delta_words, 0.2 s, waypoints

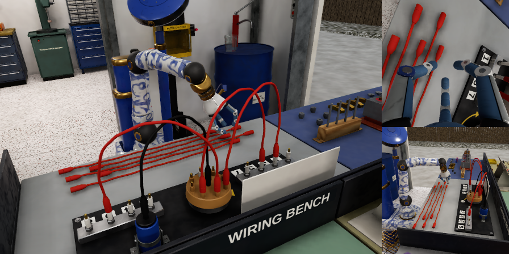R 118 496 988, 47 88 9, 35 -9 -93, 38, tips 0 -27 147, 24 14 146, -24 13 146. Base. Camera 592, -2 45 89, 100 4 0

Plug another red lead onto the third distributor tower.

R right 13 down 24 away 8 tipaway 1 ccw 4 tipleft 1 open 1i500500500m500500500
